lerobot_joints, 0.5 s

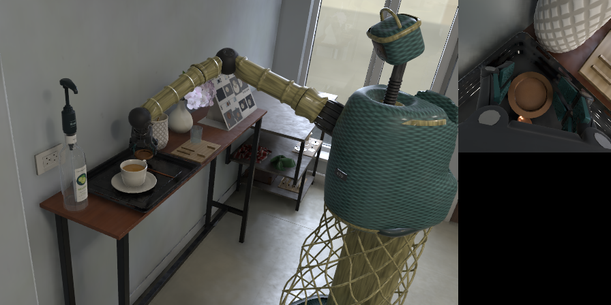R joints 120 56 39 87 87 92 139, 730 -629 1059, -24 -49 -84, -90 43 1, 79. Torso joints 747. Base. Camera 1236 905 1878, -47 -76 -45, -87 48 10
{"j1.pos": 120.5, "j2.pos": 55.8, "j3.pos": 39.4, "j4.pos": 87.4, "j5.pos": 87.1, "j6.pos": 92.2, "j7.pos": 139.4, "grip.pos": 70, "t1.pos": 746.8, "forward.pos": 0.0, "left.pos": 0.0, "turn_left.pos": 0.0}

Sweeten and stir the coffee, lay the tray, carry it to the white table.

{"j1.pos": 119.0, "j2.pos": 54.4, "j3.pos": 39.8, "j4.pos": 84.1, "j5.pos": 89.0, "j6.pos": 92.5, "j7.pos": 140.7, "grip.pos": 62, "t1.pos": 746.8, "forward.pos": 0.1, "left.pos": 0.0, "turn_left.pos": 0.0}
